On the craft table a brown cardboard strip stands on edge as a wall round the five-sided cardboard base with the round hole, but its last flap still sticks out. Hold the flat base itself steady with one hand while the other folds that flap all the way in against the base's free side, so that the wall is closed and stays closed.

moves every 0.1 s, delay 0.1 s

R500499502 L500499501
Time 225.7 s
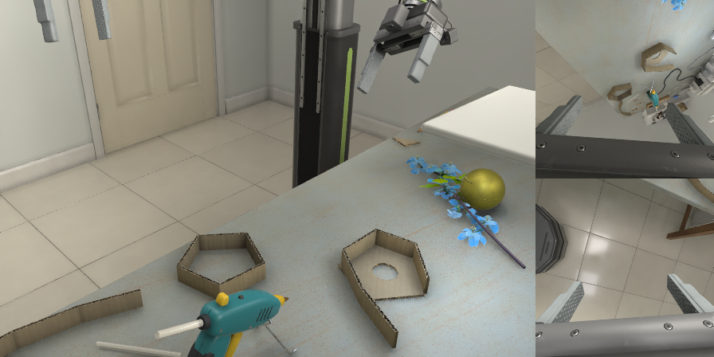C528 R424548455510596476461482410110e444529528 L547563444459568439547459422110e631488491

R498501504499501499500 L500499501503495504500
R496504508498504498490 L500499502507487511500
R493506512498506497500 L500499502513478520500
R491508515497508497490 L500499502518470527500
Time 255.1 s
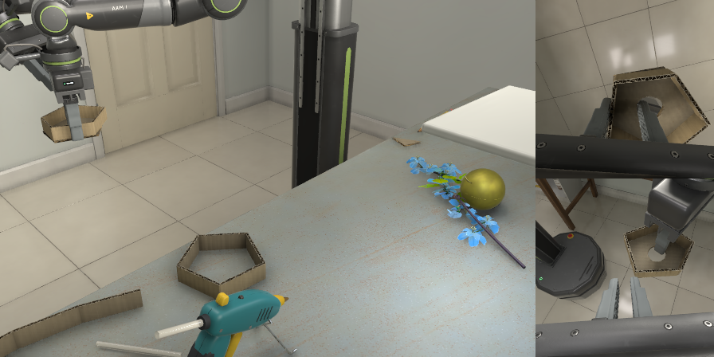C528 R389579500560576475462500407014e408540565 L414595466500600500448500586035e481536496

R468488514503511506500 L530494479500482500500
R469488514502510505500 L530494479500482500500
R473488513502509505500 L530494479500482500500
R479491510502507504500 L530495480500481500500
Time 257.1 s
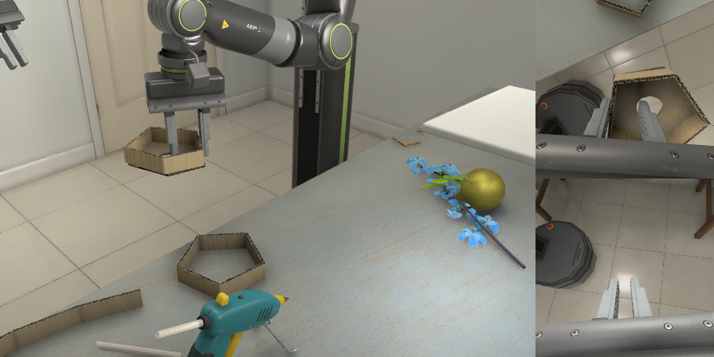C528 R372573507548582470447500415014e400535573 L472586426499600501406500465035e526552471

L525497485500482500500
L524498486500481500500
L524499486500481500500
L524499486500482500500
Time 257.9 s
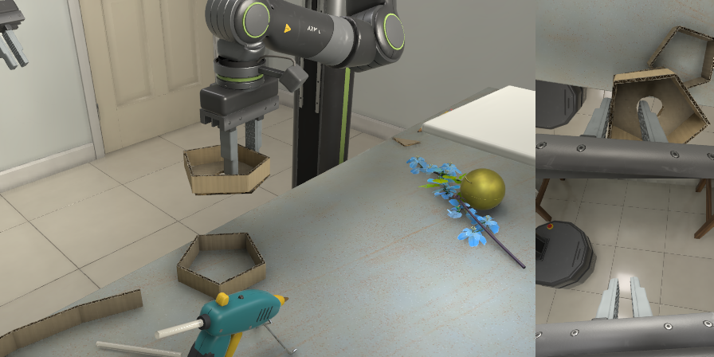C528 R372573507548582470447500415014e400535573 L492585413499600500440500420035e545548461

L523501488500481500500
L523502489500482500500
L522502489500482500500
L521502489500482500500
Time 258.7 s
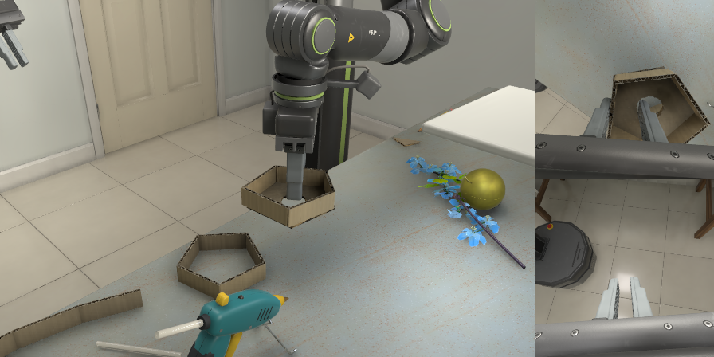C528 R372573507548582470447500415014e400535573 L511588402499600500493500400035e561542456

L520506490500482500500
L520506491500482500500
L519506491500482500500
L519507492500482500500
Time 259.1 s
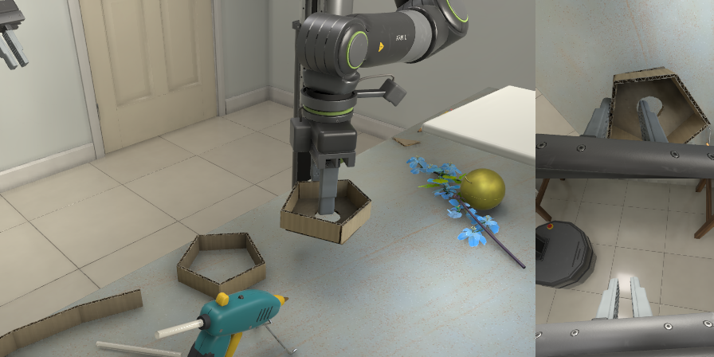C528 R372573506548582470447500415014e400535573 L520591397499600501521501402035e566539455

L519508492499481499500
L518509492499481500500
L518509492500482500500
L517511494500482500500
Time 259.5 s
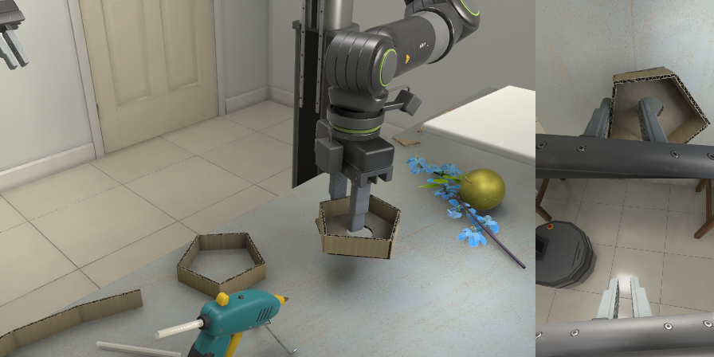C528 R373573506548582470447500415014e400535573 L528596393500600500548501412035e569538454

L515513495500483500500
L512514496500486500500
L508513497499490500500
L505515499499495500500
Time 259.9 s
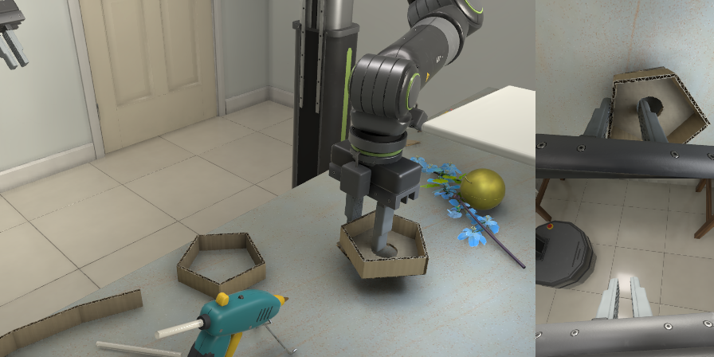C528 R373573506548582470447500415014e400535573 L533602391499600500566501425035e569538454

L503516500
L501513501
L500509501
hold
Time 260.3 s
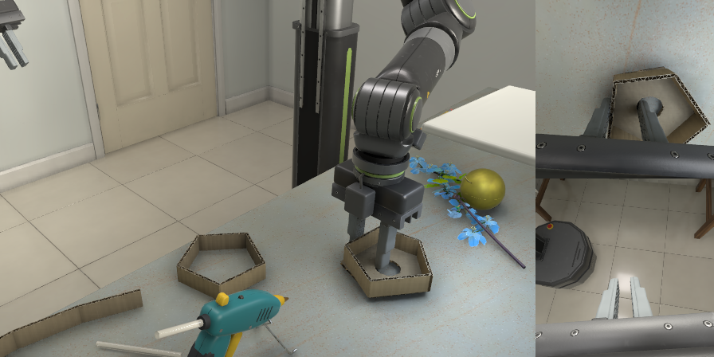C528 R372573506548582470447500415014e400535573 L534609390499600500567501425035e567539455

hold
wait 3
L500499502
R500499502 L499499502
L498499502
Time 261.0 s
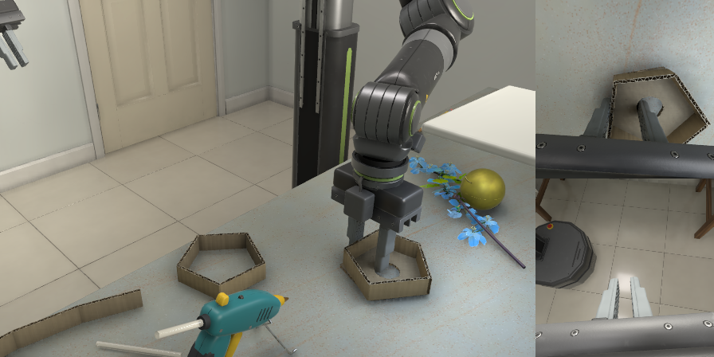C528 R372573507548582470447500415014e400535573 L534609390499600500566500425035e567540455

hold
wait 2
L500498501500500500514
hold
hold
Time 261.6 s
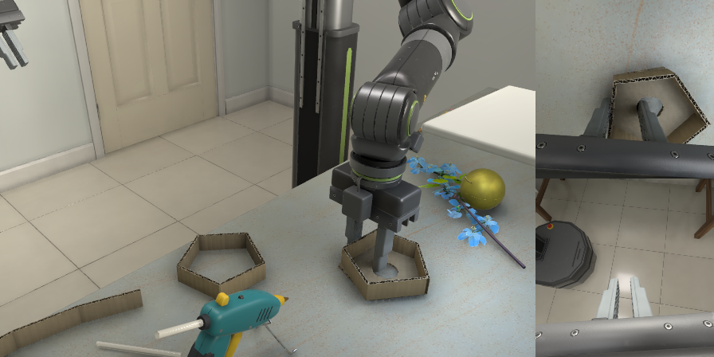C528 R372573507548582470447500415014e400535573 L533609390499600500566501425038e566540455

hold
hold
hold
R500500502 L500495502
L500484502
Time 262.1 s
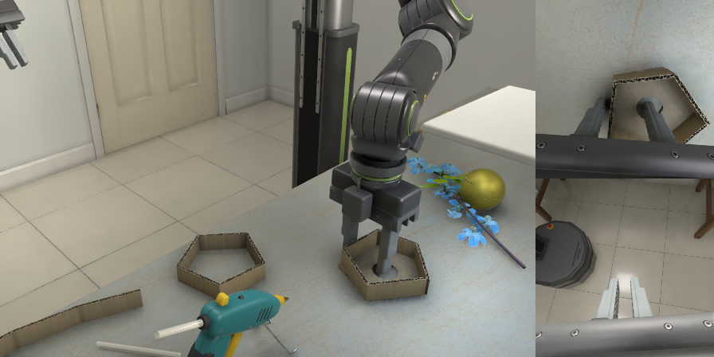C528 R372573507548582470447500415014e400535573 L533608391499600500566500425049e567539455

L501473501
L501466501
L500463502
L500461501
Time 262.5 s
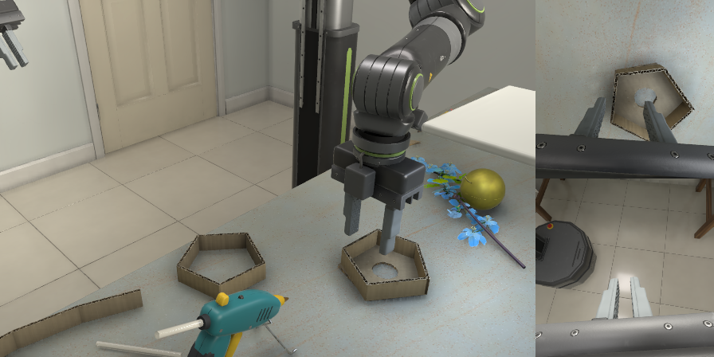C528 R372573507548582470447500415014e400535573 L533597391499600500566500425049e572535454

R500499501 L500462501
L500469501
L501479501
L500490501
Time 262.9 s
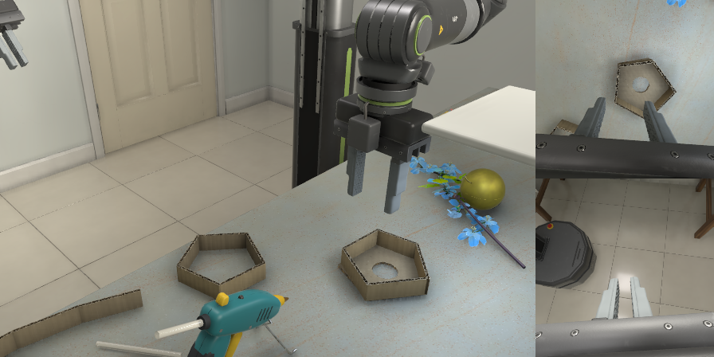C528 R372573507548582470447500415014e400535573 L534582390499600500566500425049e577530451

L500497502
hold
hold
hold
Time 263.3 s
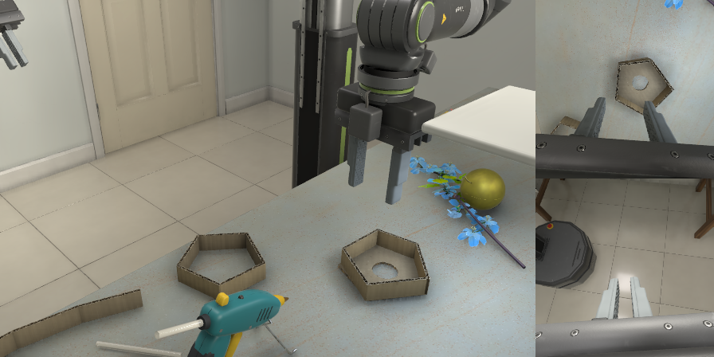C528 R372573507548582470447500415014e400535573 L533581391499600500566500425049e577530451

hold
hold
hold
hold
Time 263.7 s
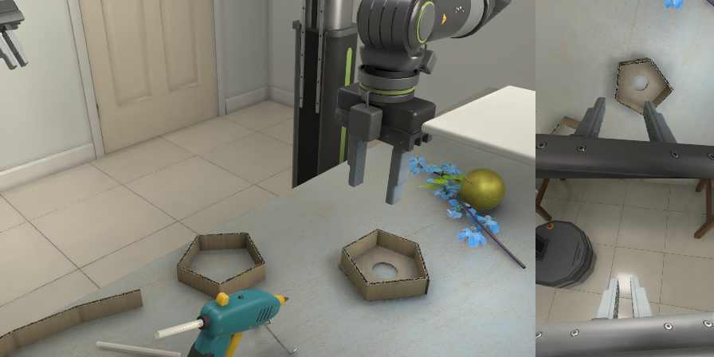C528 R372573507548582470447500415014e400535573 L533581391499600500566500425049e577530451

hold
hold
hold
hold
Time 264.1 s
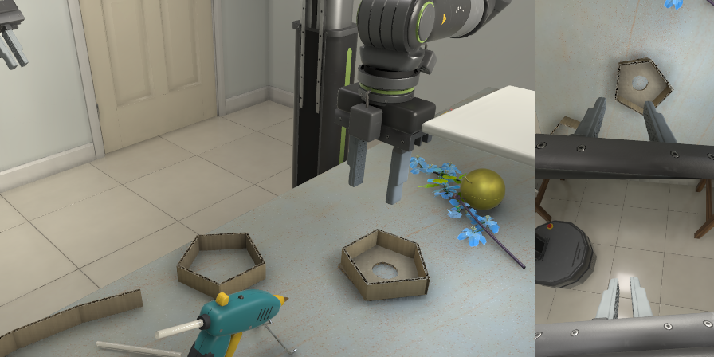C528 R372573507548582470447500415014e400535573 L533581391499600500566500425049e577530451

done
